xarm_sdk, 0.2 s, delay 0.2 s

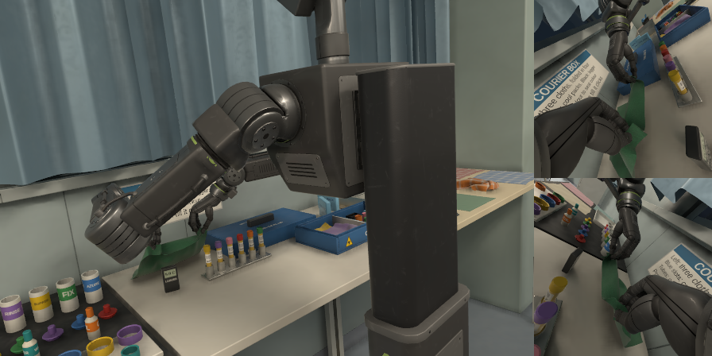R 565 56 111, 7 10 -99, 53 84 12, 0, tips 14 39 101, 18 51 105, 3 51 105, -11 46 102, -23 47 92. L 569 213 113, 6 -10 -99, -49 86 -12, 0, tips 14 -37 102, 17 -49 106, 4 -48 105, -10 -43 102, -24 -44 92. Base. Camera -464 632 473, 76 -63 -19, -65 -75 -10
right.set_servo_cartesian([565.1, 55.6, 111.0, 173.2, 0.2, 147.4])
right.set_gripper_position(0)
right.move_thumb(14.4, 38.6, 101.3)
right.move_index(18.1, 50.5, 104.9)
right.move_middle(3.4, 51.2, 105.0)
right.move_ring(-10.7, 46.0, 102.2)
right.move_little(-22.7, 47.1, 91.7)
left.set_servo_cartesian([569.2, 212.8, 112.6, -173.0, 0.3, -150.5])
left.set_gripper_position(0)
left.move_thumb(14.0, -37.4, 102.4)
left.move_index(17.2, -49.0, 105.6)
left.move_middle(4.0, -48.4, 105.1)
left.move_ring(-10.5, -42.7, 102.3)
left.move_little(-23.5, -43.8, 92.0)
base.move(0.0, 0.0, 0.0)

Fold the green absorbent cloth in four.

right.set_servo_cartesian([570.4, 53.4, 165.3, 170.2, 0.1, 144.6])
right.move_thumb(15.1, 48.6, 97.0)
right.move_index(17.3, 39.5, 100.8)
right.move_middle(3.6, 46.0, 102.8)
right.move_ring(-10.7, 45.9, 102.2)
right.move_little(-22.6, 47.0, 91.8)
left.set_servo_cartesian([574.1, 214.1, 166.9, -170.0, 0.2, -146.3])
left.move_thumb(15.1, -50.7, 96.1)
left.move_index(17.4, -37.4, 101.5)
left.move_middle(4.1, -41.7, 102.1)
left.move_ring(-10.5, -42.6, 102.3)
